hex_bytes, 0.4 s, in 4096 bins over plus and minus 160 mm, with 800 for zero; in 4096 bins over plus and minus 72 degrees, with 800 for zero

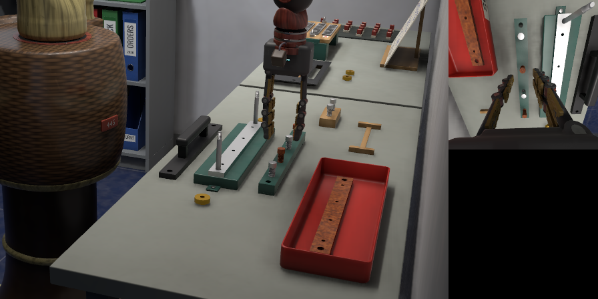R 143 482 1369, 1 100 0, -96 1 28, 46. Base. Camera 574, 2 36 93, 100 -5 0

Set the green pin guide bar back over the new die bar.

6B87EE9CE800800800A78800800800
